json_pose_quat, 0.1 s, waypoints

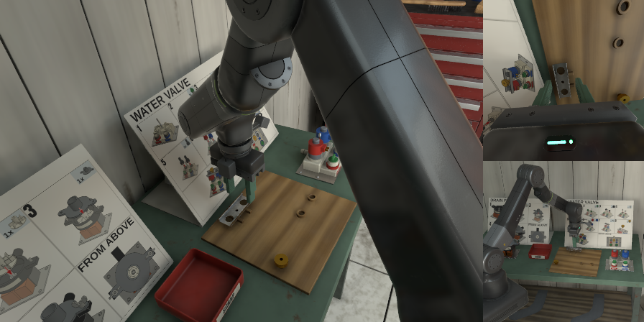R 655 1 69, 1 -1 -100, -89 -46 0, 47. Camera 137 208 596, 73 -30 -62, -44 -90 -7
{"arm": {"position": [0.655, 0.001, 0.069], "rotation": [0.002, 0.854, -0.521, 0.005], "gripper": 0.047}}

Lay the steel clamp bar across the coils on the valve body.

{"arm": {"position": [0.651, 0.017, 0.054], "rotation": [0.002, 0.869, -0.494, 0.002]}}
